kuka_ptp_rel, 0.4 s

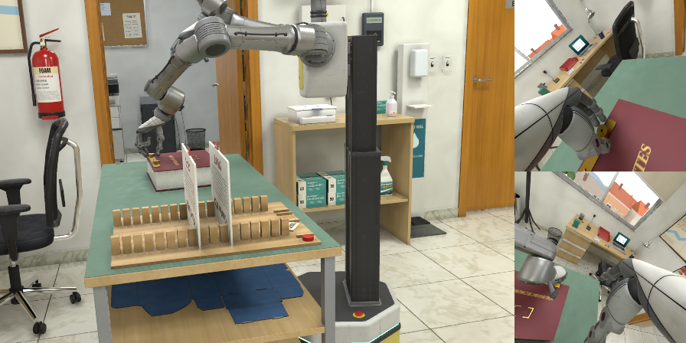R joints 102 32 -61 96 -111 99 -98, 557 76 1283, 0 0 -100, 100 0 0, 104, tips 9 -10 133, 25 112 135, 7 113 135, -11 113 131. L joints 86 53 -108 83 -115 30 -121, 705 208 948, -1 0 -100, -98 20 1, 31, tips 15 -27 134, 25 -74 135, 7 -74 135, -11 -43 71. Torso joints 826. Base. Camera 211 2231 1333, 5 -97 -23, -100 -4 -3

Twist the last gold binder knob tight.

R: PTP_REL {A1 0.24, A2 0.13, A3 0.19, A4 -0.25, A5 0.25, A6 0.11, A7 -0.30}
L: PTP_REL {A1 -2.04, A2 -7.61, A3 9.02, A4 -0.68, A5 -9.01, A6 35.86, A7 42.86}
L: GRIP(31.3)
SET_torso({t1 -3.8})
